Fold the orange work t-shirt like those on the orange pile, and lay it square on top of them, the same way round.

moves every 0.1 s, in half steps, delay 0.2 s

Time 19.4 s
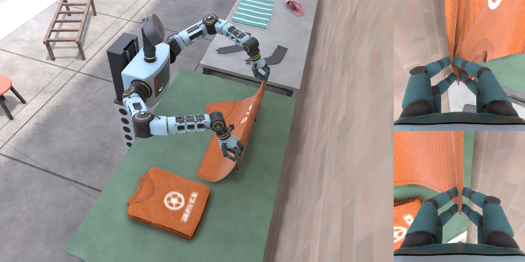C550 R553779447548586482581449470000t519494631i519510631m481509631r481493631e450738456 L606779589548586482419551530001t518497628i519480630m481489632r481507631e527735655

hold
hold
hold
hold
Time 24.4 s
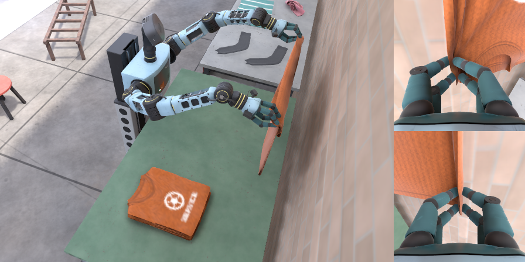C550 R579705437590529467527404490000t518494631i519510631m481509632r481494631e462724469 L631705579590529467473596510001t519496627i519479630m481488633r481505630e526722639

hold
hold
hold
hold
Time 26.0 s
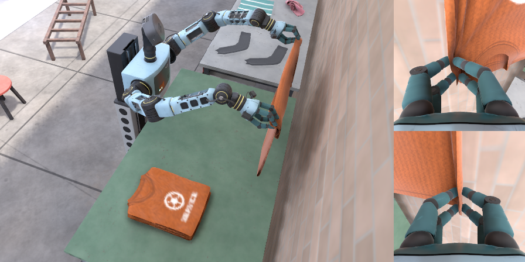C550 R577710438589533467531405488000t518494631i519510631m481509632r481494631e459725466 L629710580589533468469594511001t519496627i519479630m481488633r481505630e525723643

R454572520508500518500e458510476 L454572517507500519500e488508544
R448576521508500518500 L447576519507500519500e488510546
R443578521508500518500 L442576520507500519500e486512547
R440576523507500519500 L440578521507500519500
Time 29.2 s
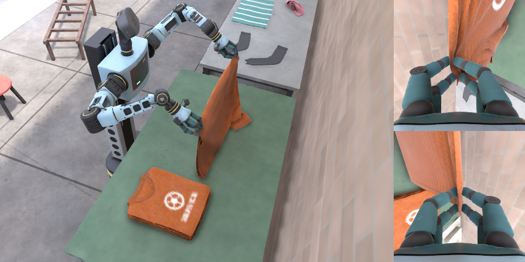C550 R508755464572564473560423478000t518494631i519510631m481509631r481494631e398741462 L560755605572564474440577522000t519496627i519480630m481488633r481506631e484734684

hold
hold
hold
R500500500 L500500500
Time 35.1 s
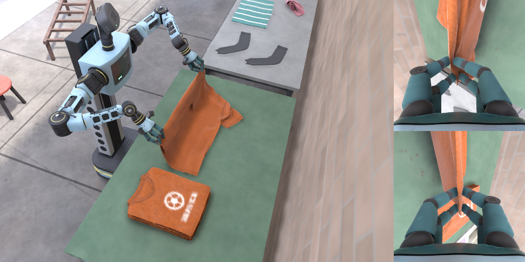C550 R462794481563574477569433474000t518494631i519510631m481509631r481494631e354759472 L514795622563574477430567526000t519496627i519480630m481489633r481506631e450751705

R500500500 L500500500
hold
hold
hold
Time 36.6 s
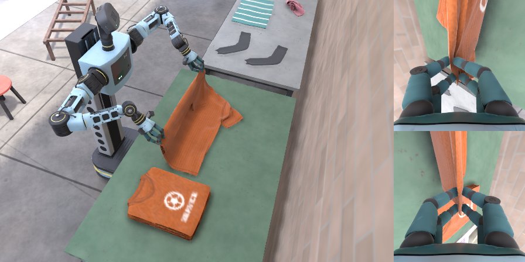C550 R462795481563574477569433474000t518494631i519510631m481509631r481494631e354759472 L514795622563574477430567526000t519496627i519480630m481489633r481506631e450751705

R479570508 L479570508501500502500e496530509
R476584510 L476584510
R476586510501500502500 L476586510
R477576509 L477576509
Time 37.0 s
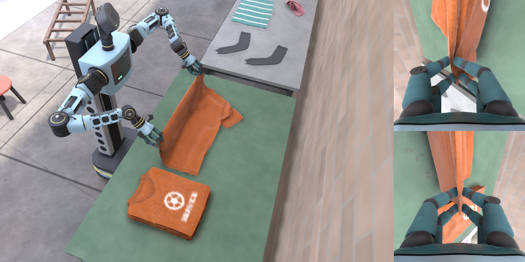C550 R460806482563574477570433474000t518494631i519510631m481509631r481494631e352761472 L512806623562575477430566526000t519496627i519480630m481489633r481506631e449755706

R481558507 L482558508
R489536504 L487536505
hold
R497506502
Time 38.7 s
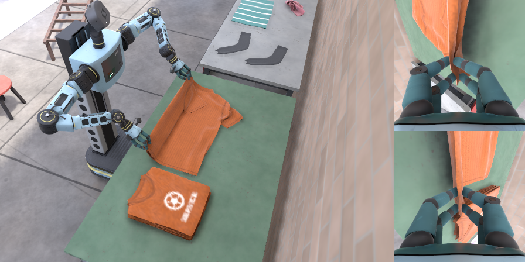C550 R437817490562575477570434474000t518494631i519510631m481509631r481494631e332763480 L489817632562575477430566526000t519496627i519480630m481489633r481506631e430758714

hold
hold
R508504498 B500500500
hold
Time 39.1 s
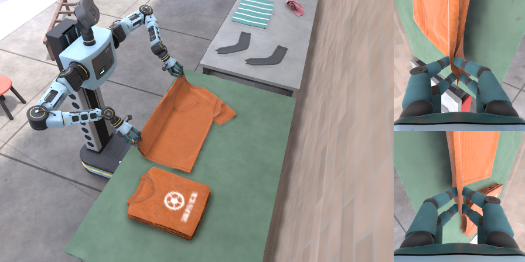C550 R431817492562575477571434474000t518494631i519510631m481509631r481494631e326762482 L483817634562575478429566526000t519496627i519480630m481489633r481506631e423758716

hold
hold
hold
hold
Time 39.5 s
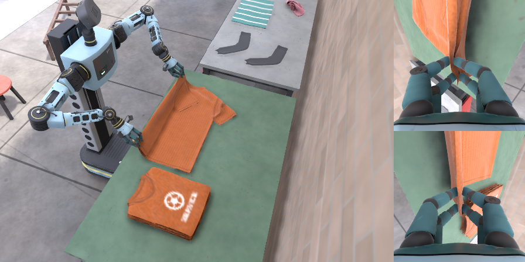C550 R431817493562575477571434474000t518494631i519510631m481509631r481494631e326763482 L482817634562575478429566526000t519496627i519480630m481489633r481506631e423758716

hold
hold
hold
hold
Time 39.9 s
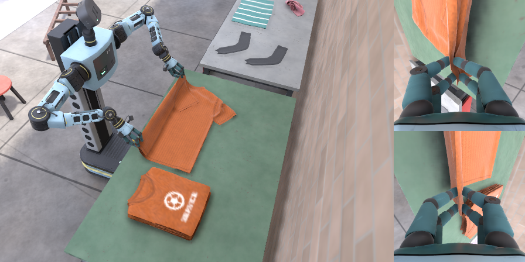C550 R431817493562575477571434474000t518494631i519510631m481509631r481494631e326763482 L483817634562575478429566526000t519496627i519480630m481489633r481506631e423758716

hold
hold
R494508501 L494508501
R489518504501500502500 L490518503501500502500
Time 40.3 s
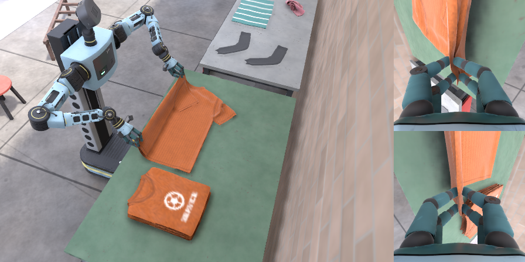C550 R431817493562575477571434474000t518494631i519510631m481509631r481494631e326763482 L483817634562575478429566526000t519496627i519480630m481489633r481506631e423758716

R482532506 L484532505
R478542506502500503500 L481544507500500504500
R476552507501500506500e497502502 L477550509500500504500e498518501
R475554508501500506500e501500497 L477554509501500506500e500520500
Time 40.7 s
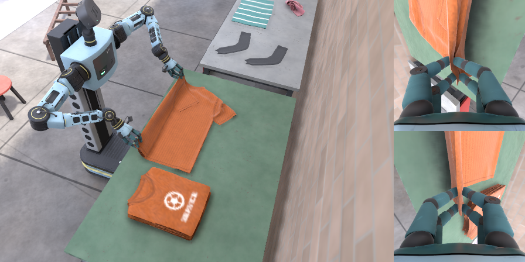C550 R429822493561576478571435474000t518494631i519510631m481509631r481494631e325763482 L481822635561576478429565526000t519496627i519480630m481489633r481506631e423759716

R475554508501500506500e503500498 L476556510
R475554508e502500496 L477554509501502506500
R479546508502500503500e504500500 L479546508
R482536506502500503500 L482536506502500503500
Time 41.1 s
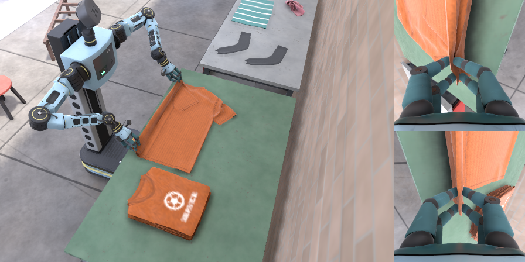C550 R426831494559578478573437473000t518494631i519510631m481509631r481494631e325763482 L478831636559578478427563527000t519496627i519480630m481489633r481506631e423762716

R489522504
R492510502 L494510501501500502500
hold
hold
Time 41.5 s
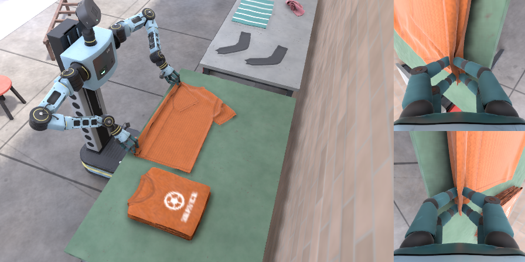C550 R423836495558579479574439473000t518494631i519510631m481509631r481494631e325763482 L476836636558579479426562527000t519496627i519480630m481489633r481506631e424763716

L498500501
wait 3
R500500500
L500500500
hold
hold
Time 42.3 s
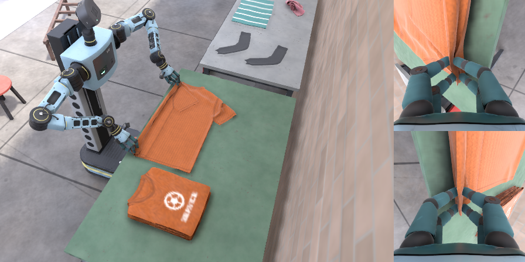C550 R423836495557579479574439473000t518494631i519510631m481509631r481494631e325763482 L476836636557579479426561528000t519496627i519480630m481489633r481506631e424763716

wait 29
R494500501 L495498503
R490500503 L489500504
R484500505501500502500 L482500506501500502500
R481500507 L479500508
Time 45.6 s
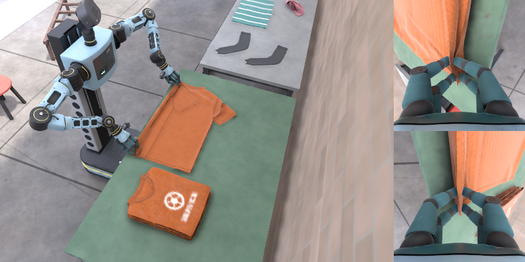C550 R423836495557579479574439473000t518494631i519510631m481509631r481494631e325763482 L476836636557579479426561527000t519496627i519480630m481489633r481506631e423763716

R479500508 L479500508
R482500506501500502500 L483500507501500502500
R489500504 L489500504
R494500501
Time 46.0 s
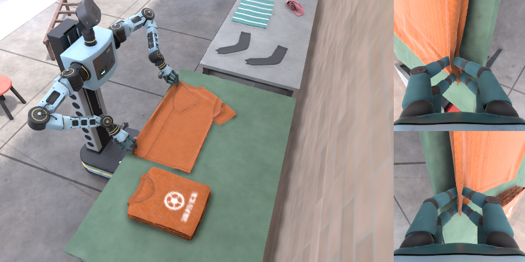C550 R420836496557580479575439473000t518494631i519510631m481509631r481494631e322764483 L472836637557580479425561528000t519496628i519480630m481489633r481506631e422763717

hold
hold
Ri500458467m500459466
Rt500522485i500466476m500467475r500532475 Lt500487490i500533482m500538472r500468475
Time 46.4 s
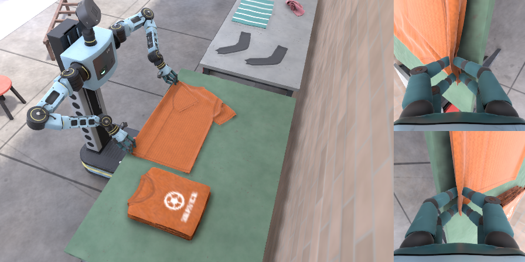C550 R419836496556580480575440472000t518494631i519510631m481509631r481494631e321764483 L472836638556580479425560528000t519496628i519480630m481489633r481506631e421763717

Rt500501496i500489493m500490492r500508493 Lt500508500i500515495m500514491r500492493
Rt500482500i500513500m500514499r500484500 Lt500526504i500496501m500488498r500517500
Rt500478501i500519501m500519501r500478501 Lt500529503i500490501m500482498r500522500
Rt500478501i500523501m500521501r500476501 Lt500526502i500485502m500479500r500523501
Rt500491500i500512500m500511500r500487500 Lt500511500i500492501m500489500r500512500
Ri500504500m500504500r500496500 Lm500497500r500504500
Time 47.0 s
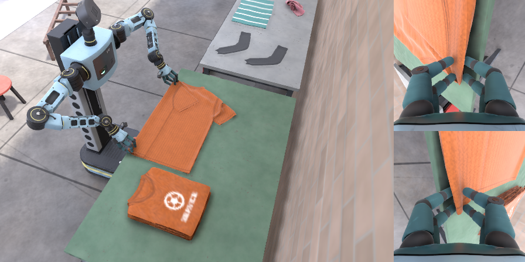C550 R419836496556580479575440472029t518476631i519521631m481522631r481479631e321764483 L472836638556580479425560528030t519523631i519477630m481478631r481522631e421763717

Ri500499500r500497500
Rt500497501m500499500r500497501 Lr500503501
R497500502t500496501m500499500 L497502502t500504501
Rr500496501
R495500503499502503500 L495500503499500503500r500504501
R495500503t500496501r500496501 Lt500505501
R493498504 L493498504500500504500
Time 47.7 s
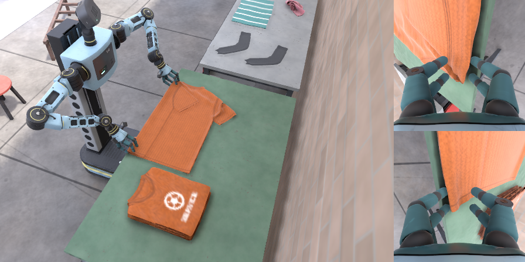C550 R419836496556580479575440472039t519473631i519528631m481528631r481473631e321764483 L472836638556580479425560528039t519526631i519472631m481472631r481527631e421763717

R487498505503500505500t500495501r500496501 L489498504501500506500t500505501r500504501
R483496507503500510500r500496501 L482496506503500510500r500504501
R479496508505500513500 L477496509504500511500
R477494509506500515500t501500500r500499500 L476494510506500515500
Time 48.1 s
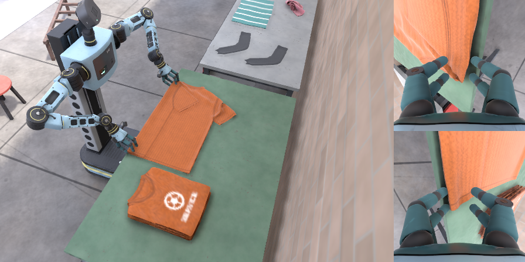C550 R418835497554581479576442471041t519471631i519528631m481528631r481472631e321764484 L471835638554582479423558528041t519529631i519472631m481472631r481528631e420763718

R475490508506500518500t500503499r500502499 L474492511507500517500t500498500r500499500
R474486511507500519500 L474488511507500519500t500497499r500498499
R474482511508500521500 L476484510508500521500
R476478510509500523500t500501500r500501500 L476478507509500523500
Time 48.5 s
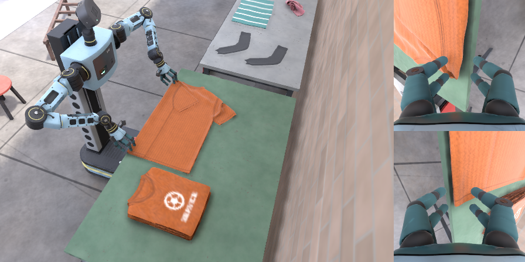C550 R414835498547586482581450470042t519470631i519528631m481528631r481470631e319764484 L467835640547586482419550530043t519531632i519472631m481472631r481530632e419762719

R483470507509500523500 L484470505510500524500t500499500r500499500
R493462504509500523500 L492460502509500523500
R504452500508500521500 L503450501508500521500
R508444498507500519500 L508444498506500518500
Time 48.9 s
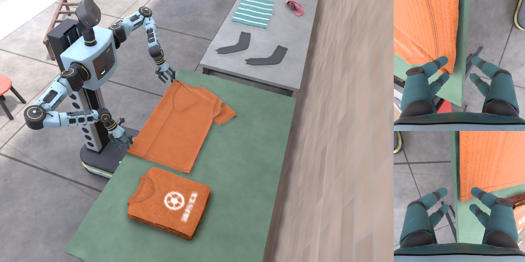C550 R411831500536592486586461467040t519472631i519528631m481528631r481472631e320763484 L463831641536592487413538532040t519528631i519472631m481472631r481528631e419761718

R511442496506500515500 L511444496506500515500
R512444497504498511500 L511446496504500511500
R511454496502500508500 L511454496503500510500
R510464497501500506500 L510462497502500508500
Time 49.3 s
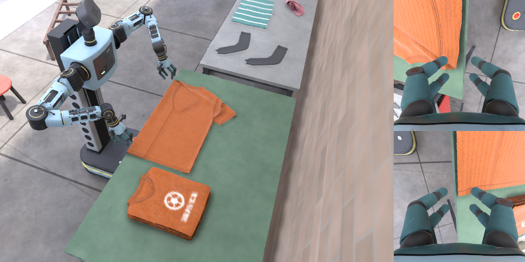C550 R412822499526596490590472466040t519472631i519528631m481528631r481472631e325761482 L464822641527596490410528533040t519528631i519472631m481472631r481528631e422759717

R506476499 L505476497
R503486501 L503486498
R500494500501500502500
hold
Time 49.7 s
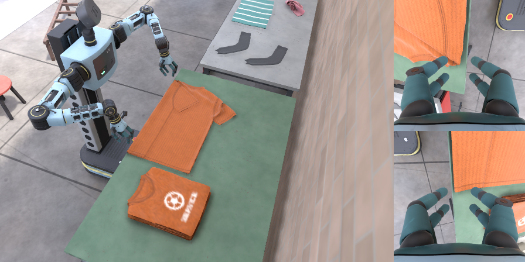C550 R414817499523597491591475466040t519472631i519528631m481528631r481472631e328760481 L466817640522597491409524534040t519528631i519472631m481472631r481528631e424757715

hold
hold
B501500500
B507498500
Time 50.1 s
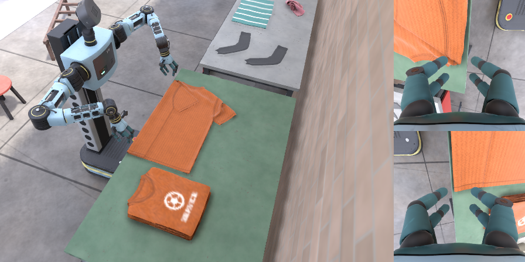C550 R414816499522597492591476466040t519472631i519528631m481528631r481472631e328760481 L466816640522597491409524534040t519528631i519472631m481472631r481528631e424757715

B517496500
B527494500
R505504497 B536492500
B544490500
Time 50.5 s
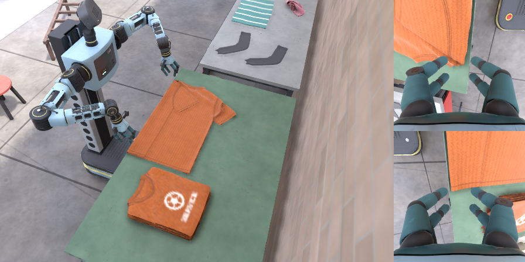C550 R419816495523597491591476466040t519472631i519528631m481528631r481472631e334760478 L471816637523597491409524533040t519528631i519472631m481472631r481528631e430757712

B550488500
B554487500
B558486500
B559486500
